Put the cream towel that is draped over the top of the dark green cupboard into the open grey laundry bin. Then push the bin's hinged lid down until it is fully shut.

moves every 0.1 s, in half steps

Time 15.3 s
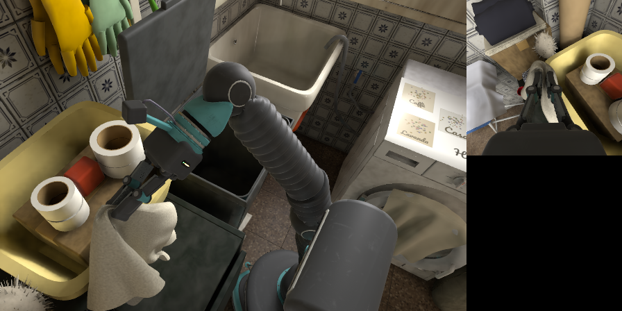C552 R466596298436548440440517578007e558648322

R515500517506506499500
R533500537514512497500
R555498558519516496500
R565502574521520492500
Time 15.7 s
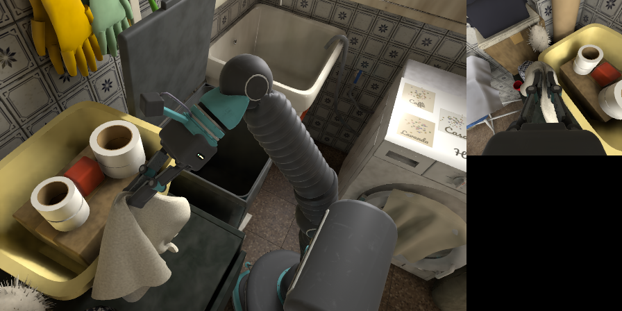C552 R473596305433554449446511583007e562647322

R570502584524526492500
R566502591524528492500
R561500595523528493500
R554500598522528495500
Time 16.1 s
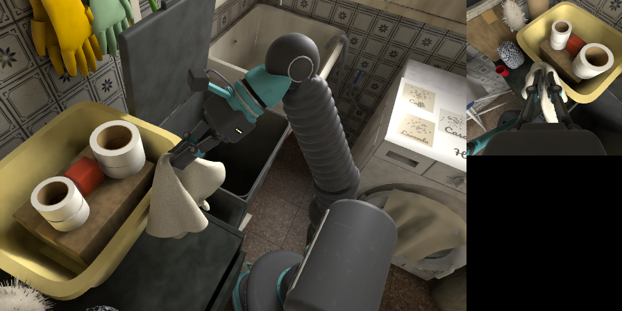C552 R485597321429563468460501592007e569645323

R551498600519528496500
R544498603519528496500
R536500608520530498500
R535498607520528498500
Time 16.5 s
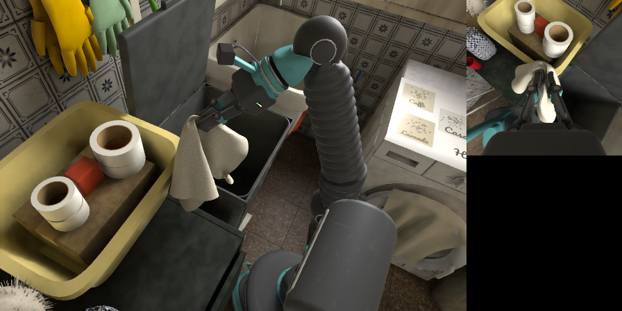C552 R495596343427567492479488597007e571645327

R534498608517526499500
R527504611517526499500
R529508608517526496500
R527516607514524492500
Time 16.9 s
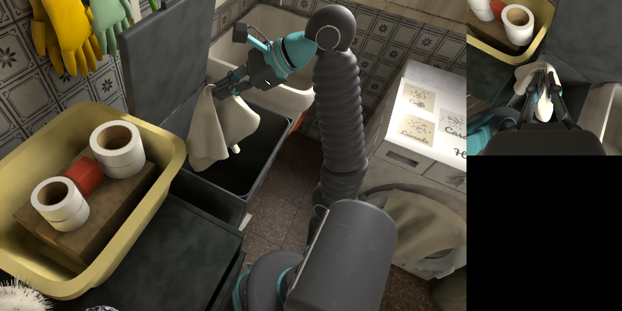C552 R503597369428568516498475597007e571646332

R521536603508520486500
R521554591503516480500
R513576574495512473500
R507592556489508469500
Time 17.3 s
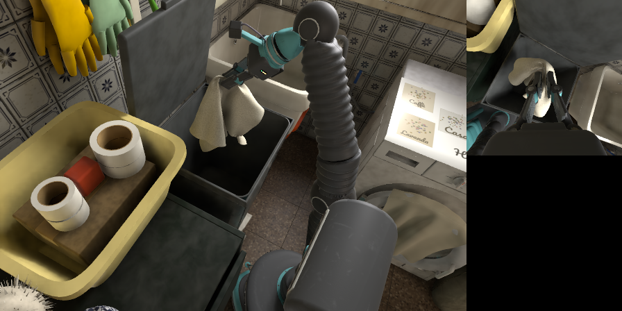C552 R507608388440576525505473596007e572646335

R501600536483504466500
R499604521481500467500
R496606507482498468500
R494608501485498472500
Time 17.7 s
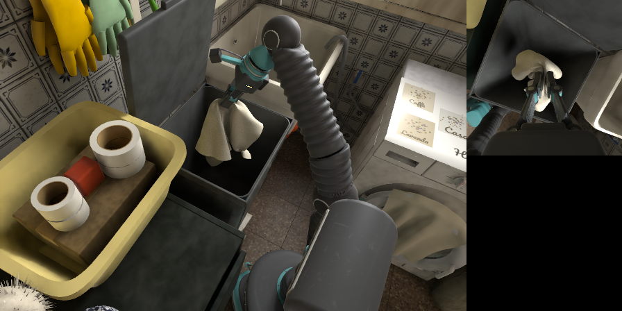C552 R507631394461591514500485599007e573646333

R493608500487500475500
R493608503489502479500
R493606503496502483500
R495606504500502488500
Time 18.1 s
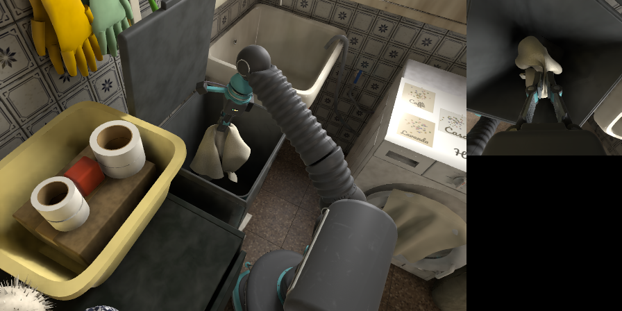C552 R505654394476597508499491600007e576645327

R494606501503502492500
R493606503503502495500
R492606505506502499500
R494606506507502500500
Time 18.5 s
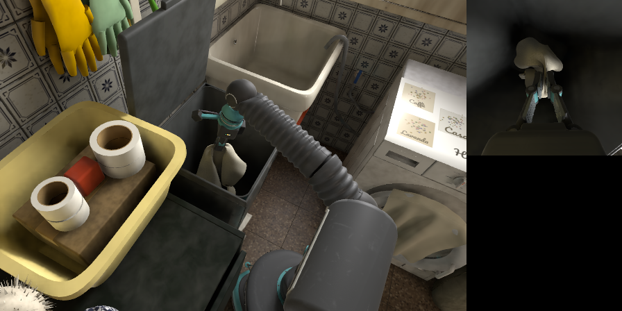C552 R503678395480597511500488599007e581644322

R493602503509500501500
R493594503508500503500
R495572504508502503500
R498550503
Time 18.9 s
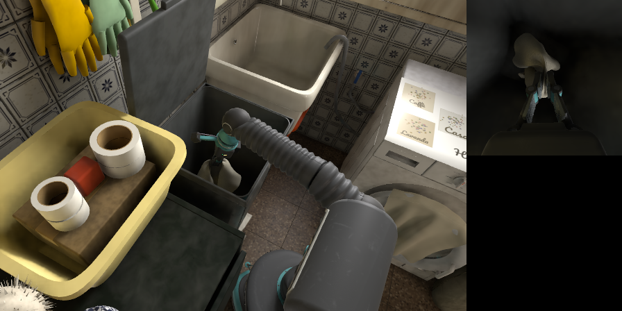C552 R502696396479596516500484599007e584644319

R500524500502500501500
R500506500
R500498500502500501500
hold
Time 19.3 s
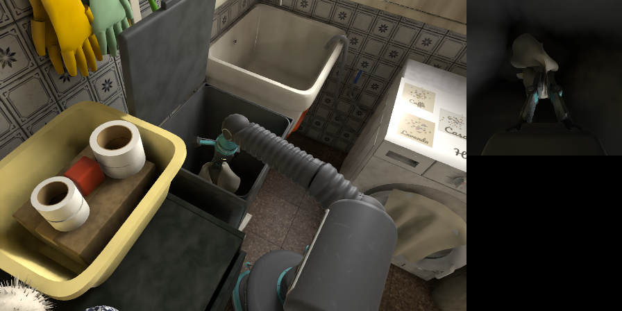C552 R502701396479596518501482598007e584644318

hold
hold
hold
hold
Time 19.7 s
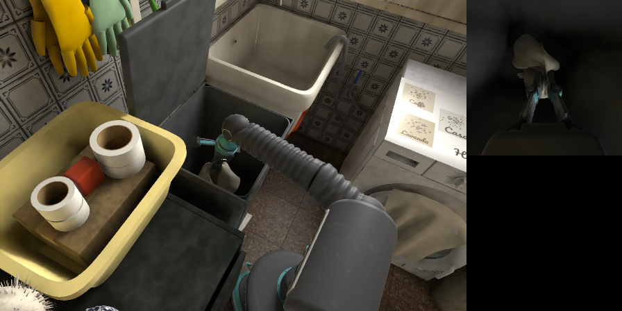C552 R502701396478596518501482598007e584644318

hold
hold
hold
hold
